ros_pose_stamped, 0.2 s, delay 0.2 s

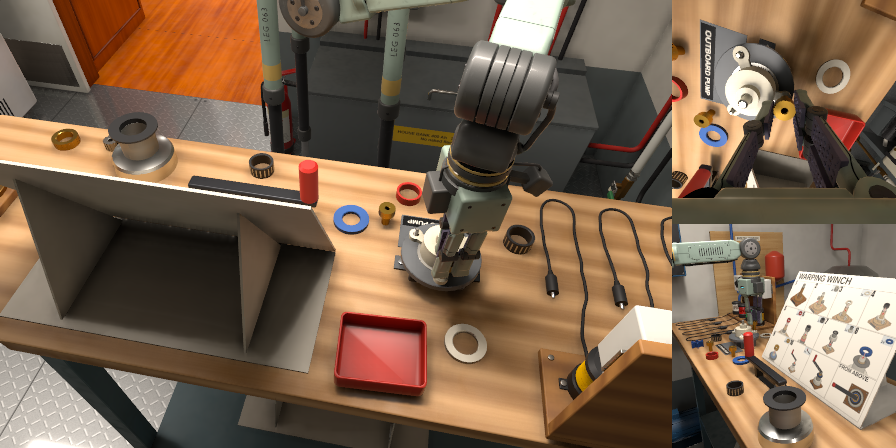R 697 266 94, 0 0 -100, 96 29 0, 22. Base. Camera 1083 185 587, -63 -10 -77, -18 98 2
pose: {position: {x: 0.6966, y: 0.2660, z: 0.0941}, orientation: {x: -0.595, y: -0.804, z: 0.001, w: 0.002}}
gripper: {position: 0.0224}
base: {forward: 0.0000, left: 0.0000, turn_left: 0.000}

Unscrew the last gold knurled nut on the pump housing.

pose: {position: {x: 0.6980, y: 0.2655, z: 0.0941}, orientation: {x: -0.293, y: -0.956, z: 0.002, w: 0.002}}
gripper: {position: 0.0326}
base: {forward: 0.0000, left: 0.0002, turn_left: 0.000}
